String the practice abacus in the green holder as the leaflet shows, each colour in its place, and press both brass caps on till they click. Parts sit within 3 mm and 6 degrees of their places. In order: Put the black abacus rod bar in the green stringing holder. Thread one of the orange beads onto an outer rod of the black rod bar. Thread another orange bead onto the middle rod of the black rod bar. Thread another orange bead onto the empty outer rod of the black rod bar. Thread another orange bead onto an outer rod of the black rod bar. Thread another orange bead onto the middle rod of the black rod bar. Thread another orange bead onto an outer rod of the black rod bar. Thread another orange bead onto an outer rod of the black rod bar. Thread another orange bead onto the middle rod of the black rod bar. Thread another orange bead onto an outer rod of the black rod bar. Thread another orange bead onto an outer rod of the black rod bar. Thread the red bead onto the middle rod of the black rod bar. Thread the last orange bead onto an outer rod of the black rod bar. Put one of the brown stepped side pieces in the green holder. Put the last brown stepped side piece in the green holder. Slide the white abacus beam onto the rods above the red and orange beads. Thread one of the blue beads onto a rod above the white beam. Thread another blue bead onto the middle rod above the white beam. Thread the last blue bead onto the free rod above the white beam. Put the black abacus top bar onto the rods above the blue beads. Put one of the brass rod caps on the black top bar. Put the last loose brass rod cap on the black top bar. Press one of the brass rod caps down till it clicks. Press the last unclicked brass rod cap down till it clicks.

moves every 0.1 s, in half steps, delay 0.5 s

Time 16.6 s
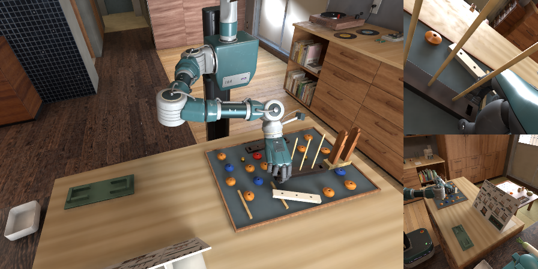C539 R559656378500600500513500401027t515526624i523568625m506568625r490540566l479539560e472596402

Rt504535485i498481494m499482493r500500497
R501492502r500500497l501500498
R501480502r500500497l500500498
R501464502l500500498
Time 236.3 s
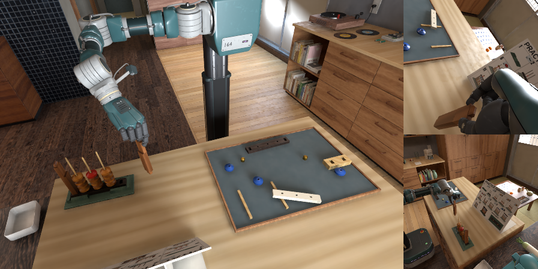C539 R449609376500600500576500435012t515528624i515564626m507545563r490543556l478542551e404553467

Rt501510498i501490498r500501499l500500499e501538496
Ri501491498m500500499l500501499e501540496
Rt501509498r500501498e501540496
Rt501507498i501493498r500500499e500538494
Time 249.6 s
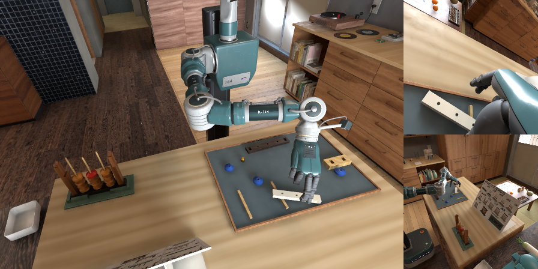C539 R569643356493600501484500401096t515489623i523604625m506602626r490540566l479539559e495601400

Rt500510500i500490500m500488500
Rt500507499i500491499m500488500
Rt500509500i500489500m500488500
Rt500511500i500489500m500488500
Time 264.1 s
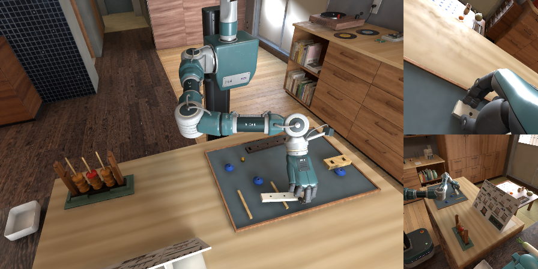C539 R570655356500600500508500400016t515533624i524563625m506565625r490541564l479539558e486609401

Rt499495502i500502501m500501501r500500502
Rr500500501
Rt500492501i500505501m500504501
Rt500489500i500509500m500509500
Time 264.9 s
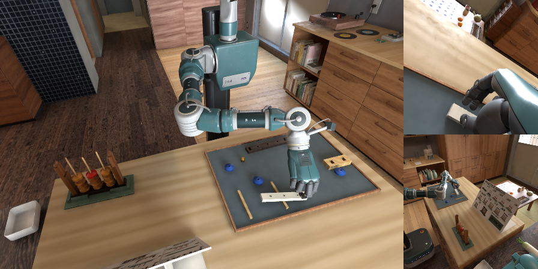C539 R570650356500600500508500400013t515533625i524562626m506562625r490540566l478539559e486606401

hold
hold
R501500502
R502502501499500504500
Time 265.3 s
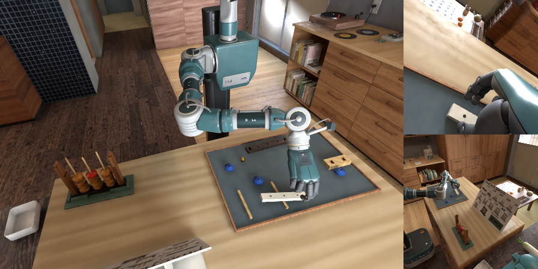C539 R570650356500600500508500400036t515521625i524573626m506572625r490540566l478539559e486606401

R502506501499500511500
R503510503498502515500e527490499
R501514504498502517500e527488499
R501516502499502513500
R501518502
R501520502
R501520504
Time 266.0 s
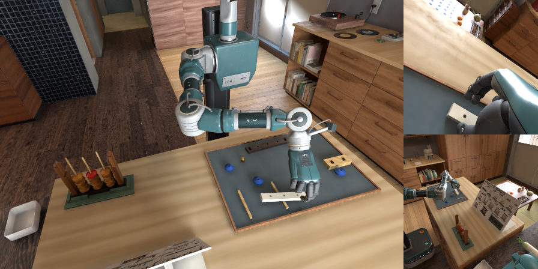C539 R570650356497600500508500400038t515520625i524573626m506573625r490540566l478539559e488606401

R501512502
R501504502
hold
hold
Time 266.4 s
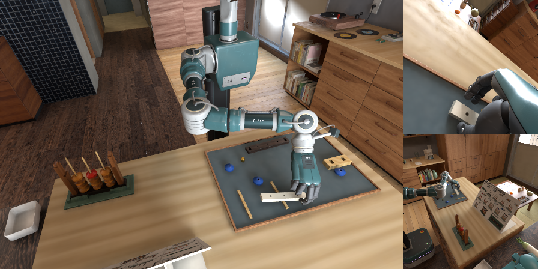C539 R570654356488599499507500400038t515520625i524573626m506573625r490540566l478539559e492605401

Rt500505500i500495500m500496500
Rt500507500i500494500m500491500
Ri500494500m500495500
Rt500506500i500493500m500495500
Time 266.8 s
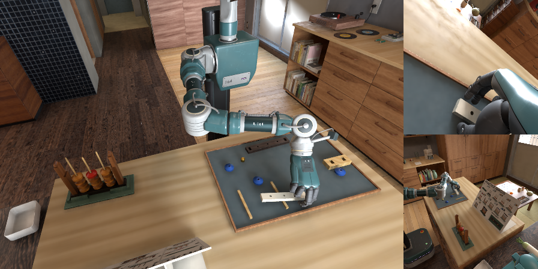C539 R570657356488599499507500400038t515520625i524573626m506573625r490540566l478539559e492607401

Rt500505500m500496500
Rt501506499i500496499m500496499
Rt502518494i499492497m499491496r500500498l501500498
Rt503527489i498488495m499487494r500500497
Rt502522492i498490496m499490495l501501497
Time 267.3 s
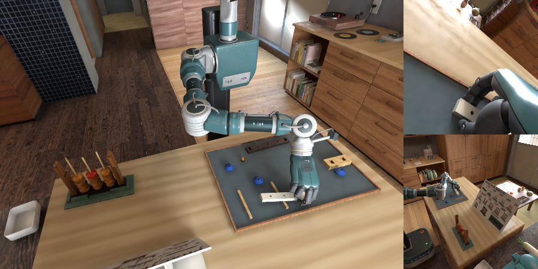C539 R570657356488599499507500400026t515526625i524568626m506566625r490540566l478539559e492607401

Rt502520493i499489497m500489496r500500497
Rt502520493i499488497r500500497l501500498
Rt502522493m500488496l500500498
Rt502521493r500500497l500500498
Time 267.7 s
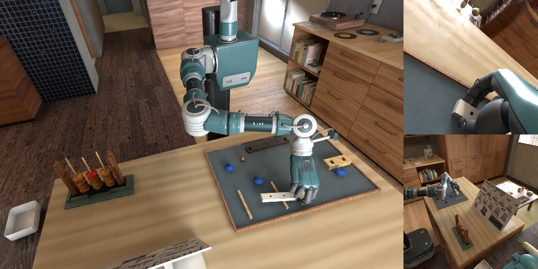C539 R570657356488599499507500400020t515529625i524564625m506564625r490540566l478539559e492607401

R501488502t501520494i498489497m499490496l500500498
R501476504t501518494i498491497m499491496r500501497l500501498
R501470504t501516496i499492498m500492497l500501498
R501474502t501514496i499493498m500493497r500501498l500501498
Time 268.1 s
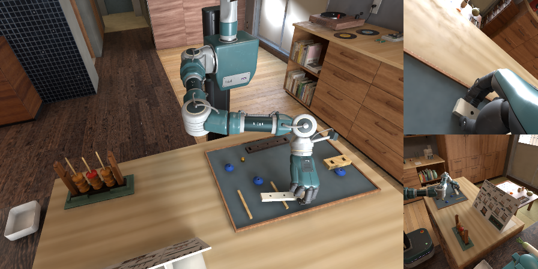C539 R570657356488599499507500400019t515530624i524564625m506564625r490540562l479540556e492607401

R502484501t501513496i499494498r500501498
Rt501512496m499494497l500501499
Rt501511497i499495498m500494498r500501499
Rt501513497m500494498r499502499
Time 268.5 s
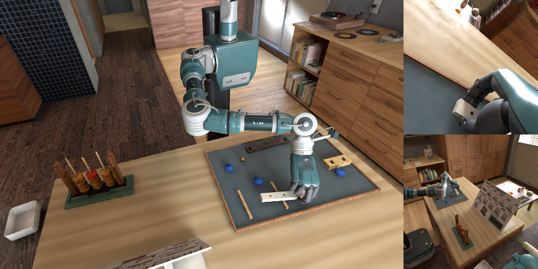C539 R570655356489599499507500400019t515530624i524563626m506564625r490540559l479540553e492606401

R497496503t502518495i499492498m500492497
R485486504t502519494m499491496
R467472507500498500500i499491497m499490496
R438462509i499491497m499491496
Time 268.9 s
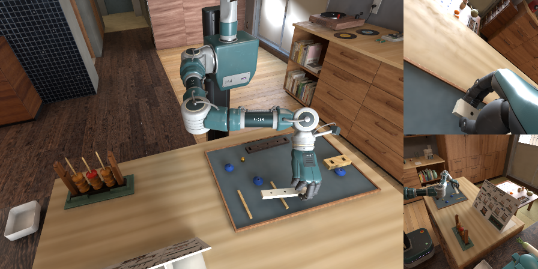C539 R570651356489599499507500400019t515529624i523563625m506564625r490541556l478541551e492604400

R416456513500498500500t502516495e412478504
R400456515500496500500
R395456517500496500500
R392458515t501517495
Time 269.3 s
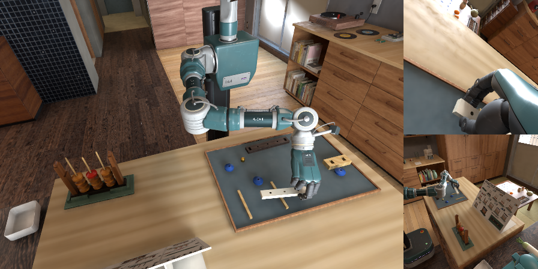C539 R569650356488599499507500400019t515530624i523564625m507564625r490543556l478542551e491604400

R392462515502498499500
R394464515501496498500t501518495e399482540
R393464517
R393462517500498500500
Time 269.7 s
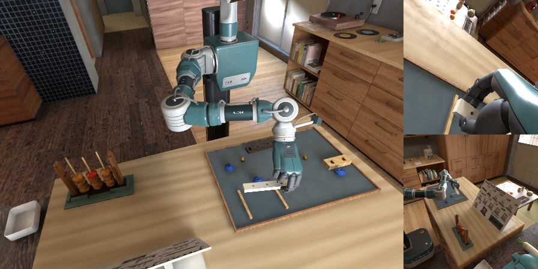C539 R553642358489599499509500400019t515530624i524563625m506564625r490543556l478542551e474600401

R392464515500496500500
R392464515t501517495i499492498
R390466516500498500500t501516495m500492497
R390466516500498500500i499493498
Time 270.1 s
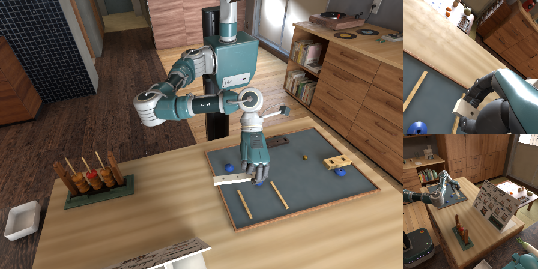C539 R530634361490600499511500401019t515530624i524563625m506564625r490543556l478542551e452598408

R390466516500496500500t501515495
R390466516t501514496
R390468516501498498500m500493497
R390468516501498498500t501515496m500492497
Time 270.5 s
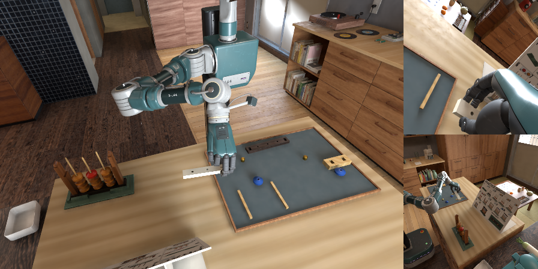C539 R507627363491600499513500401019t515530624i524563625m506564625r490543556l478542551e433595420

R390468516500496500500t501516495
R391468518
R390470516500498500500
R390472516499498498500
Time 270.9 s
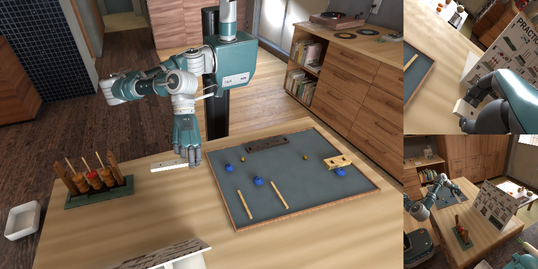C539 R484621366492600499515500401019t514529624i524563625m506564625r490543556l478542551e418594436

R388472516499496498500
R389474518e485502552
R391476518500498500500e488506541
R394480515500498500500e493506533
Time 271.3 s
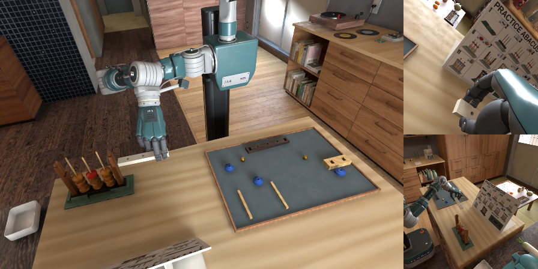C539 R461614369493600499517500402019t514530624i524563625m507564625r490543556l478542551e409593452

R402484514500498500500e494504524
R425494512
R451500509
R478502504
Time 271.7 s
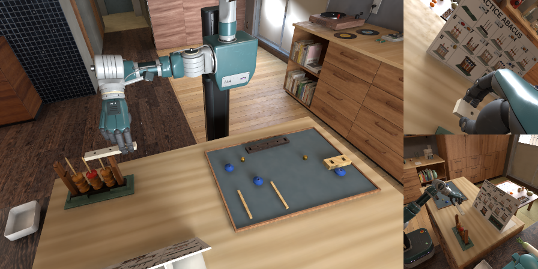C539 R438609372494600499520500402019t514530624i524563625m507564625r490543556l478542551e405593465

hold
R502498501t502516495m499491496
hold
R503498503500498500500
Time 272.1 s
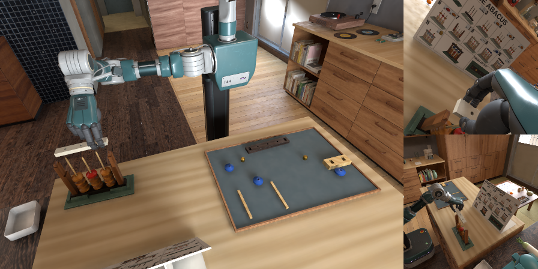C539 R418606374495600499521500402019t514530624i524563625m507564625r490543556l478542551e404594470

Rt502516495
R502504501t502517495
R502512501499500504500i499492498
R505520503
